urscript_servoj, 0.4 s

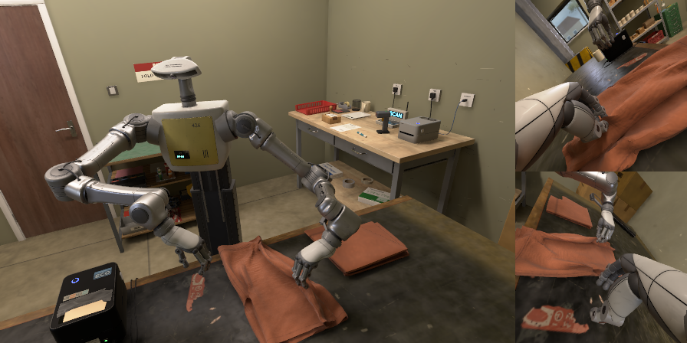R joints 75 32 -78 102 74 -46 7, 590 105 143, 0 0 -100, 17 98 0, 44, tips 14 20 134, 25 81 136, 7 81 135, -11 81 131. L joints 10 50 4 95 91 -73 -54, 572 442 58, 13 -20 -97, -52 82 -24, 0, tips 18 -48 132, 25 -63 135, 6 -62 134, -11 -58 132. Torso joints 805. Base. Camera 1260 395 768, -90 -9 -42, -7 99 -8
servoj([1.3056, 0.5519, -1.3666, 1.7821, 1.2883, -0.8104, 0.1216]) # right
rq_move(147) # right
set_thumb([0.014, 0.020, 0.134]) # right
set_index([0.025, 0.081, 0.136]) # right
set_middle([0.007, 0.081, 0.135]) # right
set_ring([-0.011, 0.081, 0.131]) # right
servoj([0.1697, 0.8713, 0.0613, 1.6540, 1.5888, -1.2775, -0.9440]) # left
rq_move(255) # left
set_thumb([0.018, -0.048, 0.132]) # left
set_index([0.025, -0.063, 0.135]) # left
set_middle([0.006, -0.062, 0.134]) # left
set_ring([-0.011, -0.058, 0.132]) # left
set_torso([0.805])
set_base([0.000, 0.000, 0.0000])

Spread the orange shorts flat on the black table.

servoj([1.3057, 0.5517, -1.3668, 1.7812, 1.2889, -0.8105, 0.1209]) # right
rq_move(146) # right
set_index([0.025, 0.080, 0.136]) # right
set_middle([0.007, 0.080, 0.135]) # right
set_ring([-0.011, 0.082, 0.131]) # right
servoj([0.1471, 0.8435, 0.1573, 1.5319, 1.7448, -1.3216, -1.1368]) # left
rq_move(254) # left
set_thumb([0.018, -0.055, 0.128]) # left
set_index([0.024, -0.054, 0.132]) # left
set_middle([0.007, -0.060, 0.133]) # left
set_ring([-0.011, -0.059, 0.132]) # left
set_base([0.000, 0.000, 0.0003])
